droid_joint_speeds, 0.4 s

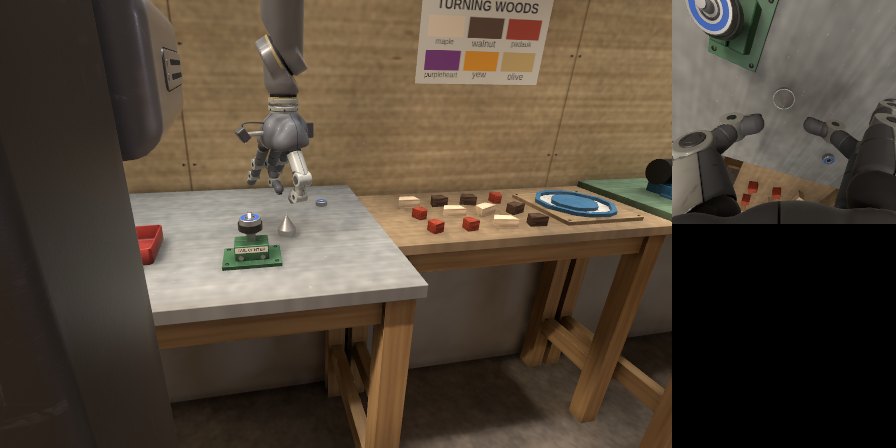R joints 42 55 19 99 -39 37 -32, 549 -260 911, 0 0 -100, 96 29 0, 49, tips 0 -37 159, 30 121 160, 0 35 161, -30 125 157. Torso joints 925. Camera -229 -138 1169, 88 -27 -38, -28 -96 2

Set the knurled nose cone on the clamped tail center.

[-0.06, 0.19, -0.08, -0.09, -0.01, -0.14, 0.08, 0.68, 0.000, 0.000, -0.002, 0.000, -0.003, 0.003, 0.000, -0.001, -0.003, 0.000, 0.000, 0.000, 0.000]
